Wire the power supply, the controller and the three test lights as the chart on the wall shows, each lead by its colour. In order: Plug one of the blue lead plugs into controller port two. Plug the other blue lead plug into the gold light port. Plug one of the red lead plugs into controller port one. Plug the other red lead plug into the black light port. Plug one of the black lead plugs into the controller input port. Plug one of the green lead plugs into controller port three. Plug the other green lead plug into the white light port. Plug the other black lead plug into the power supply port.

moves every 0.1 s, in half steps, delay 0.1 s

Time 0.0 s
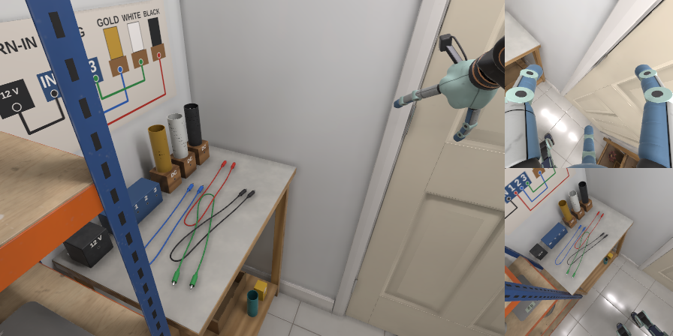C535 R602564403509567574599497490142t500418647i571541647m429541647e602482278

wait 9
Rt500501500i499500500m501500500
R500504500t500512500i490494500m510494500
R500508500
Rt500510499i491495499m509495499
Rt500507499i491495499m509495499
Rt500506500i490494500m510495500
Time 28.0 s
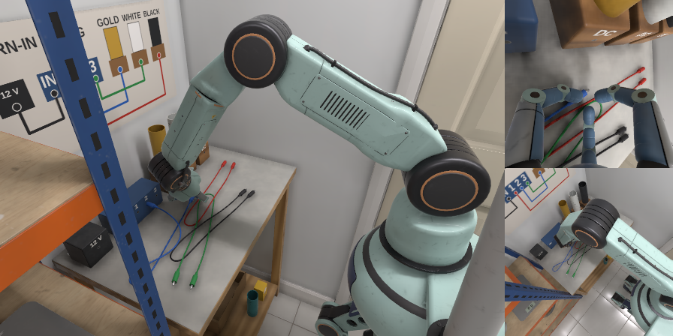C535 R454650431502578563588468536021t500481633i516509633m484509632e504530379

R502520514
R501520507
R499518502
R499510493
R498508486
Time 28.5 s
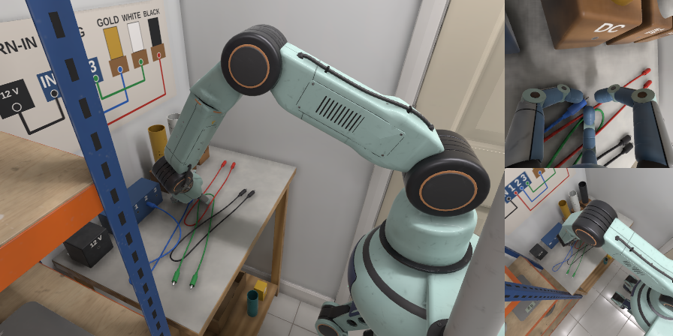C535 R454655434503578563588468535020t500482632i516509633m485510632e502534381

R495506482
R496506480m498498501
R497506479m497498502
R499506479t500497502
R496506480t500496502m496497502
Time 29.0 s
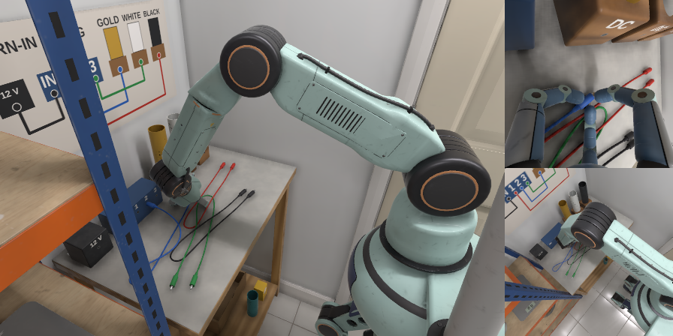C535 R454655430502578563588469536018t500484631i516509633m486510632e501534378

R496506480m495497502
R497508488t500496502
R500510496t500503502i496498500m502495501
Rt500504501m503496501
Rt500505500i496498500m503496500
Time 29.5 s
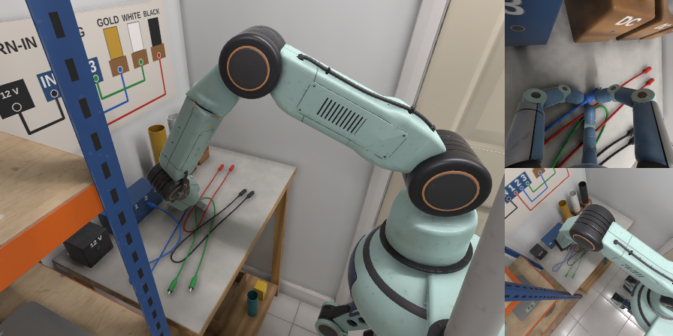C535 R453655427502578563588469536015t500484633i514508633m488509633e501534377

Rt500505500i496498500m504496500
Rt500504500i496498500m503496500
Rt500504500i496497500m503496500
Rt500502499i496498498m503496498
Rt500507495i490495493m508493493
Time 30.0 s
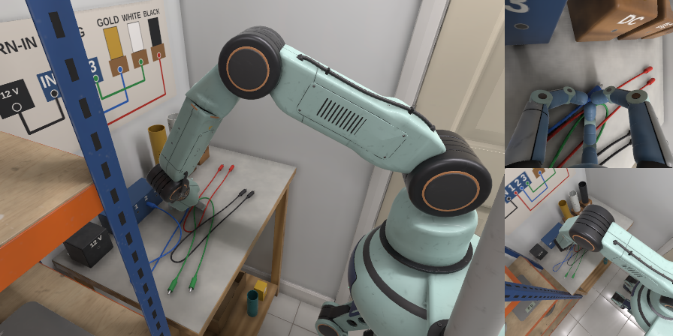C535 R453655427502578563588469536006t500489633i511506633m492507633e501534377

Rt500511492i485492488m513490488
Rt500512491i485492488m514490487
Ri490494493
R501498503
R501488503
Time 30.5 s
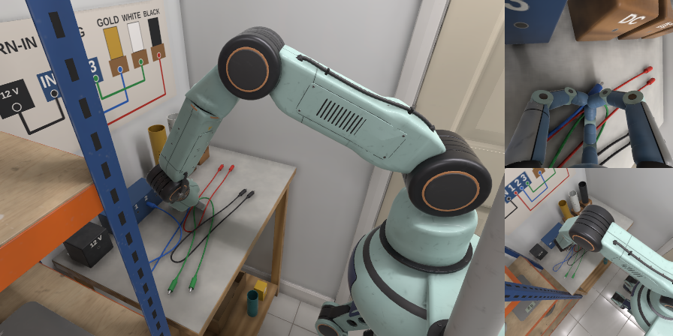C535 R453656427502578563588468536001t500491632i505503629m493507633e501534377

R501476503
R500468500t500508495i494496496m510492492
R500472500
R500480500
Ri493496496
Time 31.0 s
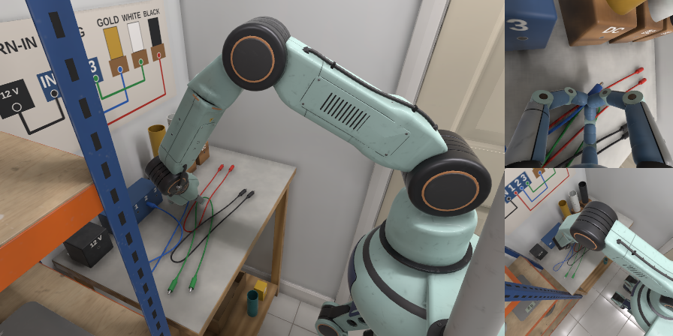C535 R453650427502578563588468536001t500491633i505503630m493507633e503530376

hold
R500500500
hold
R500500500502498501500
R500498500504494500500
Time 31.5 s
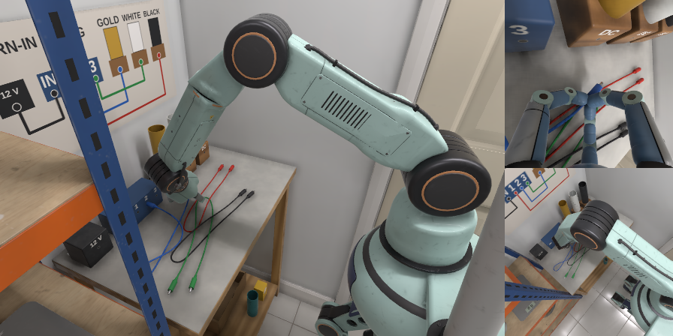C535 R453649427503578563588468536001t500491633i505503630m492506633e504529376

R502496501509488500500
R502492501513482502500
R504488502515476501500
R505482504517472502500
R504480506516472503500
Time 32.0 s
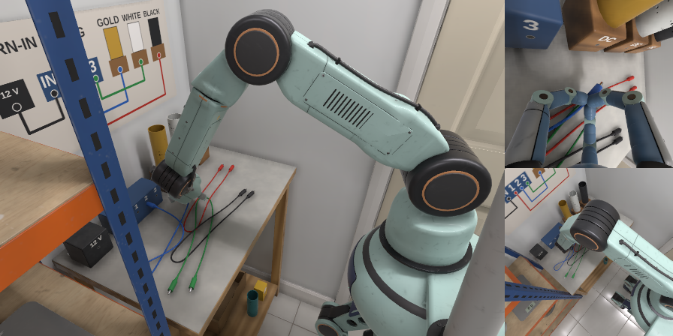C535 R453647428493572570582465544001t500490633i505503630m492506633e505527375

R505478507516470503500
R506478510514468503500
R505480512512468503500
R505486513507468504500
R506494516504466502500
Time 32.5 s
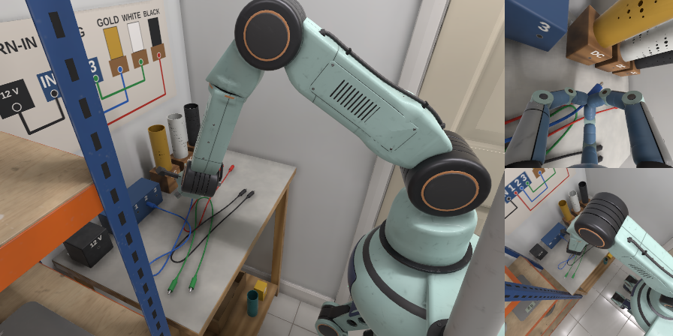C535 R454640430470561573568460561001t500490633i505503630m492506633e509522376

R506500516500466500500
R505510513496466498500t500510493i492495494m512491489
R503516512494466495500t500511492i490495493m514490488
R502518514492468494500t500512491i489494491m515490486
R502520514491468491500
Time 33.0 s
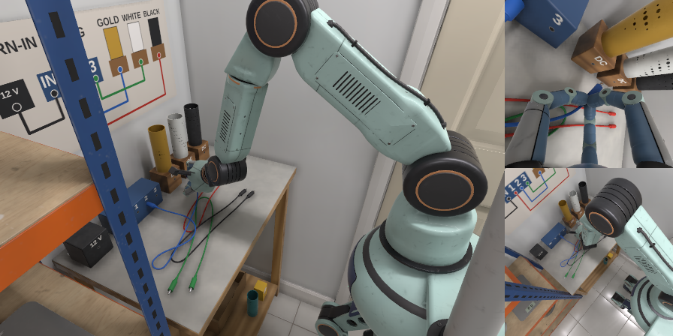C535 R455642434448563557543461582001t500491633i505503630m492506634e514519387

R499520511488468488500
R497518510488470488500
R498512508490474488500
R499508506492478489500
R498504504495484491500
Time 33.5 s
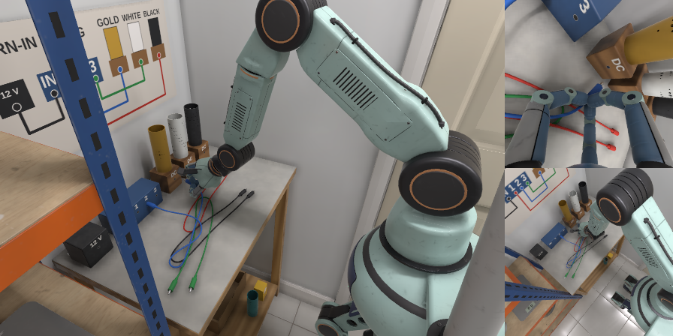C535 R454647436443573538517466592001t500491633i505503630m492506634e518519394

R499502502496490494500t500509494i493496495m511492491
R498500499497494496500
hold
hold
hold
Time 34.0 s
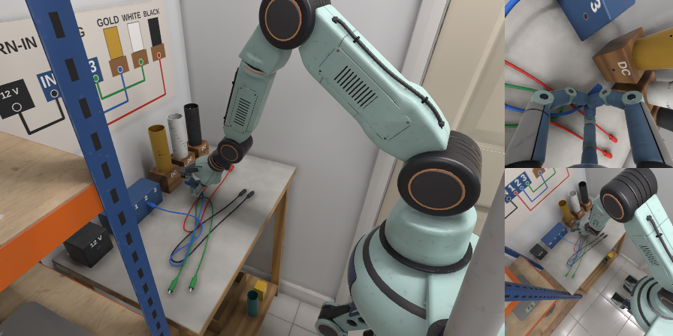C535 R454648436444577530507468594001t500491633i505503630m492506634e519519396

R488500507498498499500
R474500512498496499500
R470500512500496500500
R472500511500496500500
R480500510
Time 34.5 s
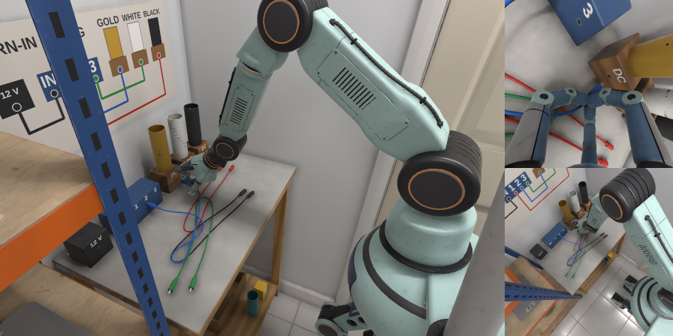C535 R449648438443577529505468595001t500491633i505503630m492506634e518521397

R486500506
R488500505
R488500505
R486498506i492495494m512491489
R481498506t500511492i491495493m514491488
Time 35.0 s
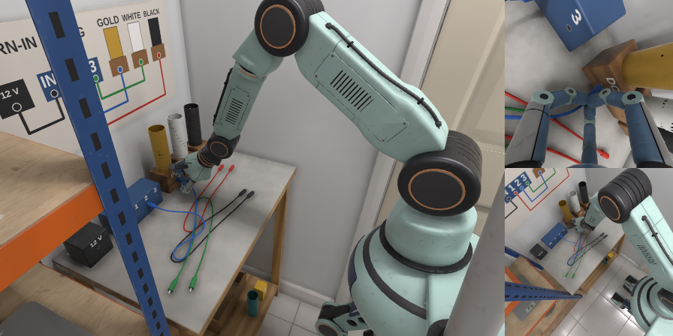C535 R446648440443577528504469595001t500491633i505503630m492506634e517522397

R480500508t500512491i490494492m515490487
R480500510502498501500i490494492m516490486
R483500507
hold
R492500503
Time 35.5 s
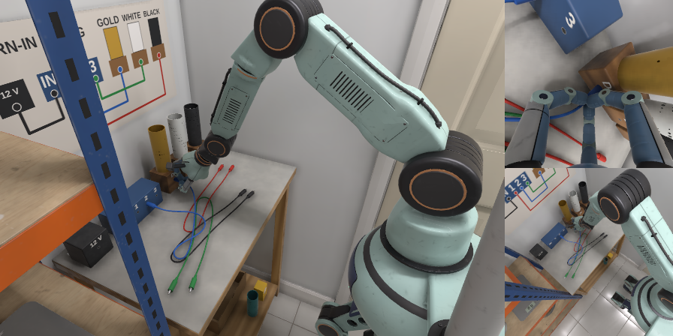C535 R444647441443578528503468595000t500490633i504502630m492505634e517523397

R497502501
R501502498
R501502498
R501502498
Rt500511492i491495493m515491488
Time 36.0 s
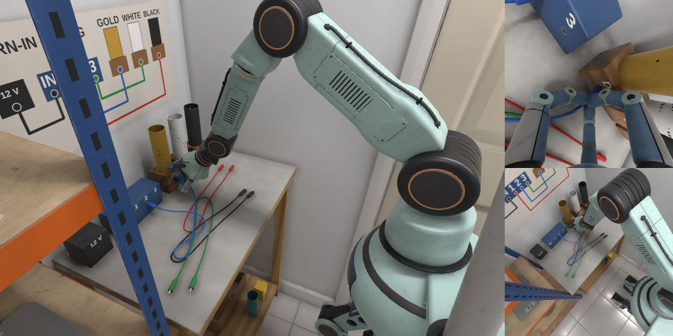C535 R444647441443577528503468595000t500491634i505503630m492506634e517523397

Rt500509493i493496495m512492490
hold
hold
R504500497t500506495i497498497m508494492
R506498496t500499498i503502501m500498497
Rt500494499i508504502m495501498
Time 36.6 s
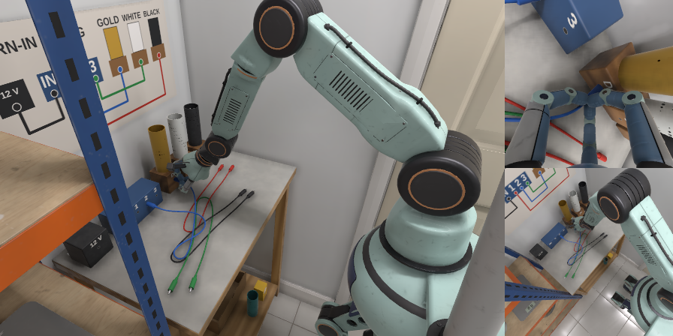C535 R445648440443577528503468595001t500491633i506503630m492506633e517523397

Ri508505502m494502499
Rt500495501
hold
R500500500500502500500t500497500i503502500m497502500
R503494499501506503500
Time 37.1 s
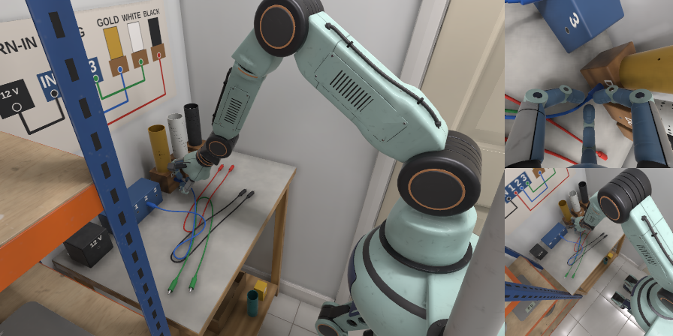C535 R445647440443577528503468595016t500484633i513508632m486508632e517522397

R508488497504510506500
R512482497505518512500t500499500
R518478500507526512500
R523478507509530513500
R528480511511530514500
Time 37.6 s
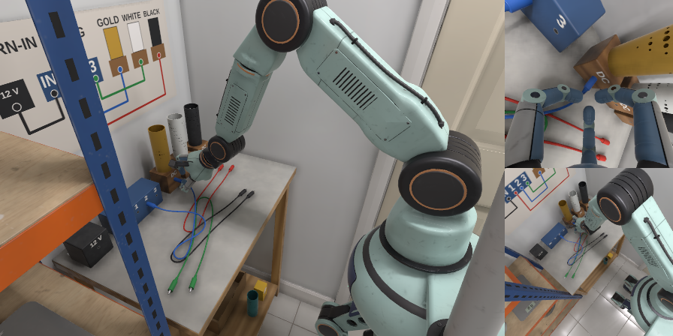C535 R448643440442571541522465591020t500482633i515509632m484509632e518520394

R530486517510532512500
R532490522509534509500
R532494527508534506500
R532498529507534504500
R533502534504536500500
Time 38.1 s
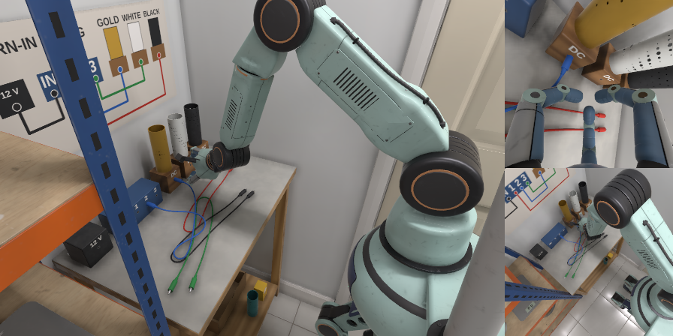C535 R458639448454561565553461575020t500482633i515509632m484509632e516519391

R532506535501536498500
R530510535496536498500
R526512533493536496500
R524512529489534495500
R521514526487532496500
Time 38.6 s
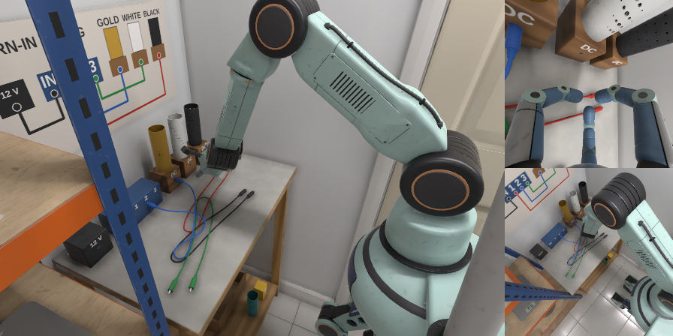C535 R466642456477564573573461557020t500482633i515509632m484509632e515521391

R517516524484532497500
R513518520483532498500
R507516512485526499500
R504512506485522499500
R501508503489516499500
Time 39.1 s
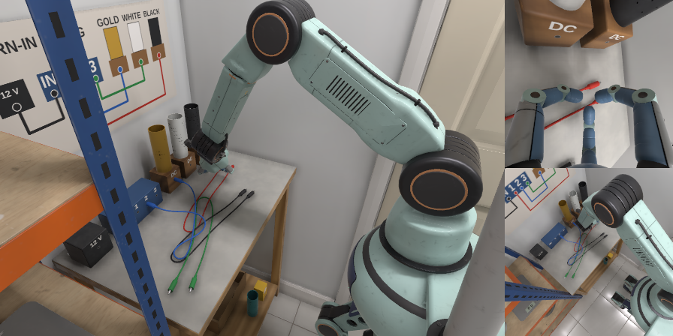C535 R470646461498575566585467540020t500482633i515509632m484509632e514525394

R500506500494510499500
R500504500496506500500
hold
R502500501
hold
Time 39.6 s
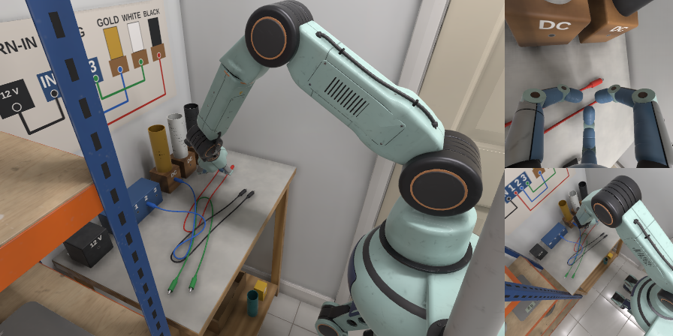C535 R471647461502578563588469536020t500482633i515509632m484509632e513527395

hold
hold
R502506519500508500500
R504512538500516500500
R504518538501520498500
R503522526501518498500
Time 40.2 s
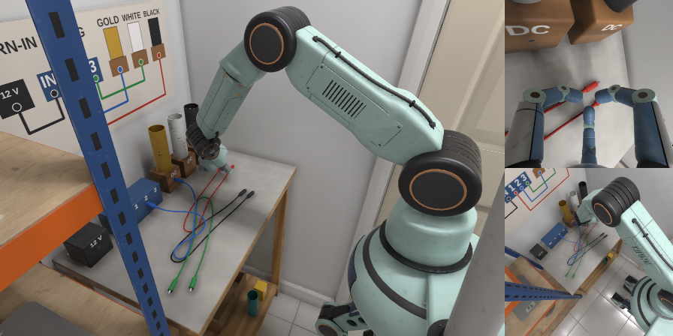C535 R472650467509578562591468527020t500482633i515509632m484509632e512531398

R502524514
R503524508502502501500
R500522504
R499520502
R499514502500500500500
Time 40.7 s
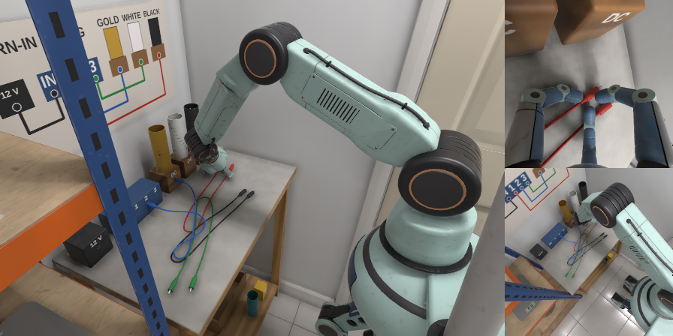C535 R472655469512577562592468522020t500482632i515509632m485510632e510536400

Rt500505500i496498500m502497501
hold
Ri496498501m502496501
Rt500504501i496497501m502495501
Ri496497500m502495500
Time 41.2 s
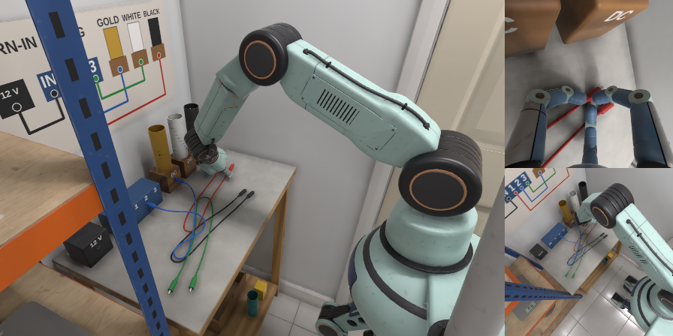C535 R472655469512578562592468522012t500487632i512507633m488510632e510537401

Rt500504500i495497499m502495500
Rt500499500i499499499m502495500
Rm502495501
Rt500504497i494497496m503495497
hold
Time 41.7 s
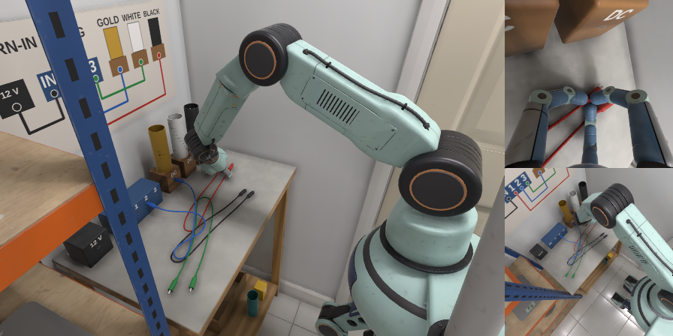C535 R472656469512578562592468522007t500489633i510505633m492508633e510537401

R499504502i494497497
R499494502t500505497i495497497m503495497
R499484502i495497497m504494496
R499472502t500506496i495497497
R500470500t500507496m505494496
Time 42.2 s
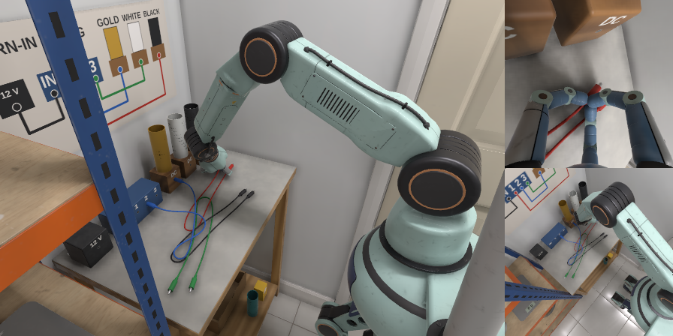C535 R472652470512577562592468522002t500490633i505503630m492508631e511535400

R501476498t500506497i497498499m504495497
R500484500
Rt500507496i496498498m505494496
Rt500508495i495497496m507493495
Rt500509494i493496495m508492493
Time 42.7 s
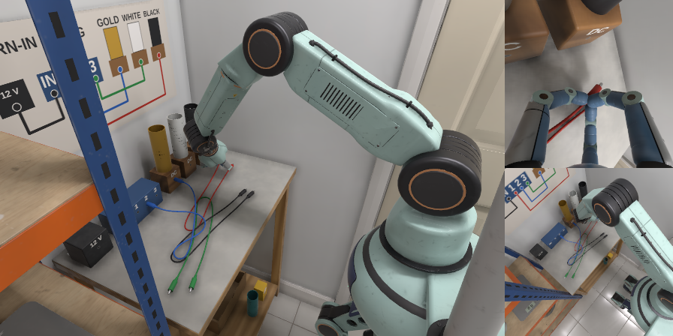C535 R472649470512577562592468522002t500491633i505503630m492508632e512532399

hold
Rm508491493
R501498498502496501500
R501494498505490498500
R498488490510484498500
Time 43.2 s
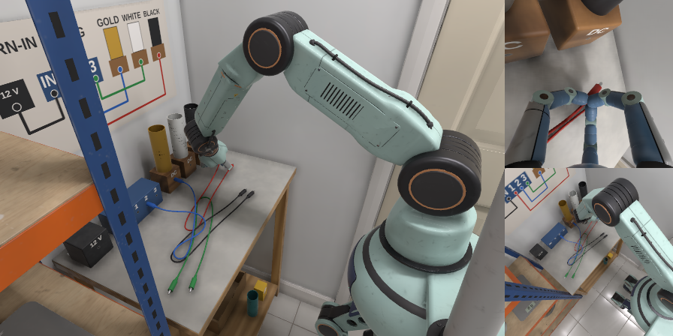C535 R472648469510577563592468524001t500491633i504503631m492508632e512532399

R494484481513478500500
R489482468513472500500
R484480455515468501500
R482482440515468501500
R476484430515468501500
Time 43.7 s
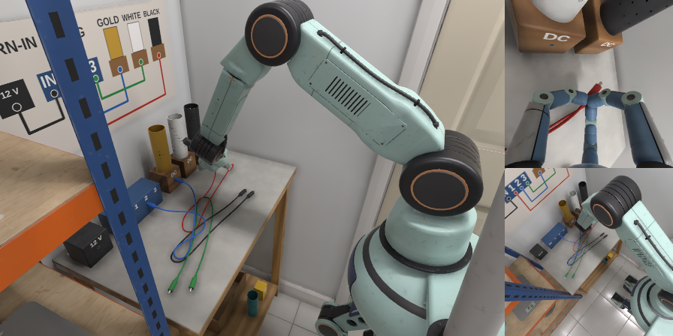C535 R469643461494568573583463541001t500491634i504503631m493508632e513526394

R471486422513468502500
R469488414510468503500
R466492410507468504500
R462496408504468502500
R462502408502466501500t500510493
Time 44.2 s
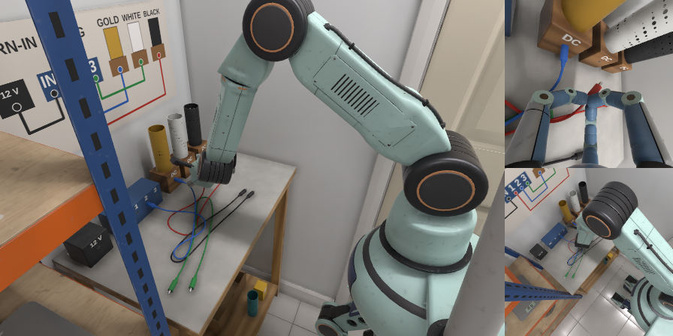C535 R459639438469560574568460561001t500491634i504503631m493508632e512520383

R462506410500468500500i492495494m509491492
R461508412496468498500t500511492i491494493m510490491
R459512411495466496500t500510493i492495494m509491492
R460516418494466495500
R463518426492466494500t500511492i491494493m510490491
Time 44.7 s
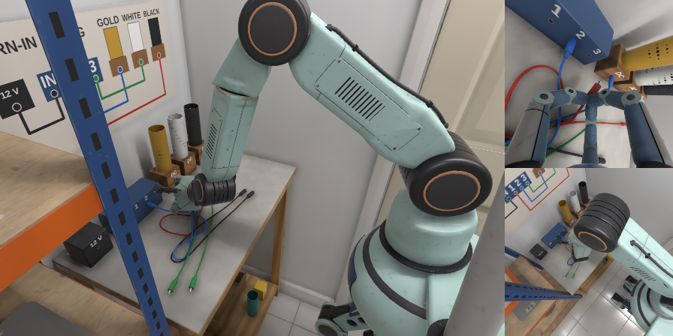C535 R448642413449562560545460580001t500491634i504503631m493508632e509519373

R464518438491466491500t500512491i489494491m511489489
R464518451489466490500t500513490i489493490m512489488
R469514467492468489500
R478512481494472490500t500513491
R484508492493480492500m511488489
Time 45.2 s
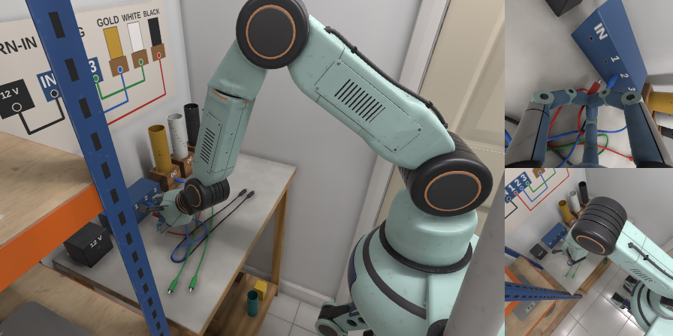C535 R438646398440571538515464592001t500491634i504503631m494509632e508520371

R489504499495486493500t500511492i491495492m509489491
R495502502497490496500t500509494i492495494m506491494
Rt500506496i493496495m505493495
R499500502498498499500t500508495i492495493m507492493
R498500499t500509494i490494492m509492492
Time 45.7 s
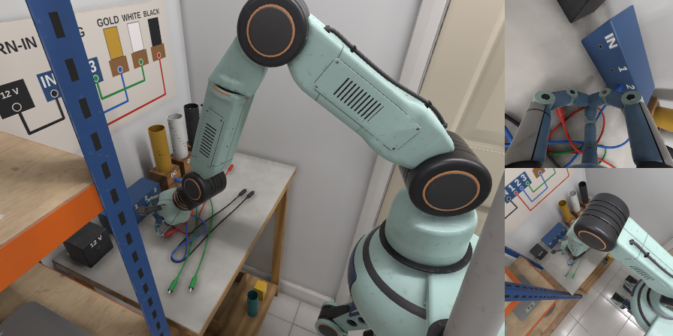C535 R436648398440574530505466594000t500493632i505503631m494506632e509520374

R498500499500500500500t500510493i489494491m510492491
Rt500511492i488493489m511491489
hold
R502498501502496501500t500508494i489494491m510492491
R504494500503490504500t500500497i498499496m501496496
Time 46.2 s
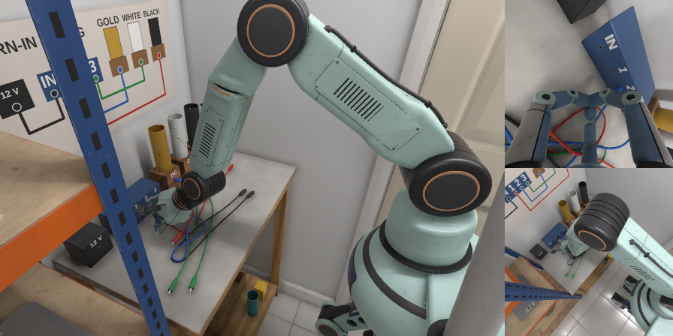C535 R436648398440574529503466594000t500494632i505503631m494506632e509520374

R506488501503482508500t500490500i508505500m492501500
R509486500504476511500t500487501i512508502m489504502
R513484500504472511500i510507503m491505502
R515486501503468512500
R517488502501466512500t500499500m498501500
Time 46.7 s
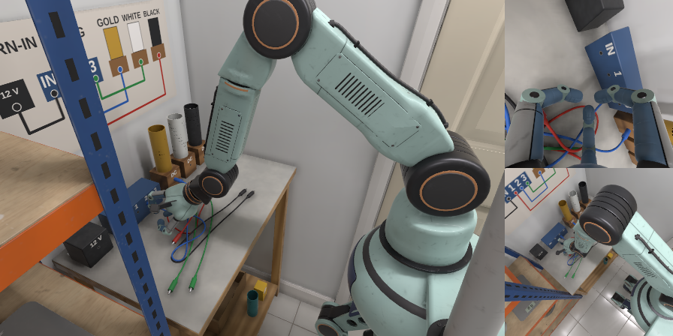C535 R439643397428567516485462592022t500480633i516510633m484509632e512518379

R517490502501466512500
R520492501502464510500t500501500
R520494501500464509500i500499500
R521496503499464506500t500501500m501500500
R521498503498464504500
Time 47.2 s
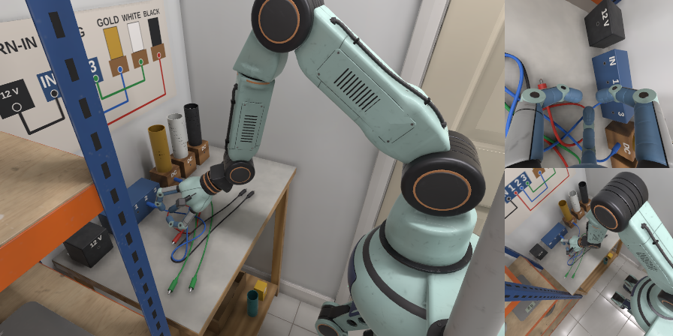C535 R443641397421561494462460583022t500481633i517510633m483509632e515518388

R521498503499464502500
R521500503500464500500
R521504503502464496500
R518506504503464495500
R518506504504464493500
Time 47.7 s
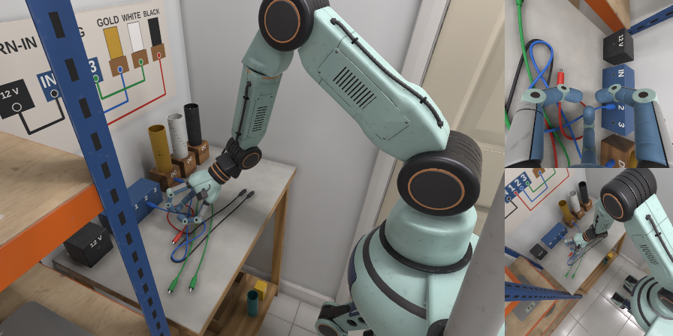C535 R449641397428561468437460566021t500481633i516509633m484509632e519520397

R516508503504466491500
R514508503505466489500
R511510501507466490500
R508510502509466491500
R508512502510468489500
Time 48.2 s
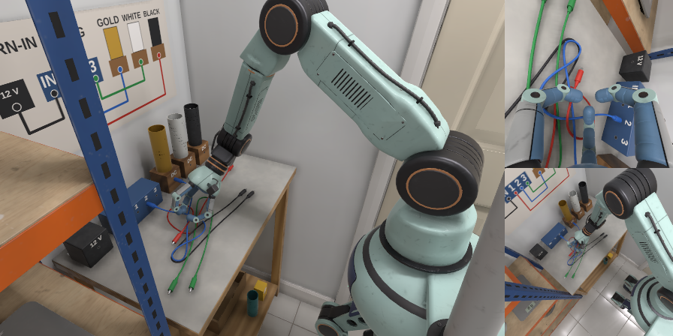C535 R454644397446569451416463540021t500481633i516509633m484509632e520522401

R505512503510470489500
R502510501511474492500
R500510500510480494500
R500508500506486496500
R500504500504492497500
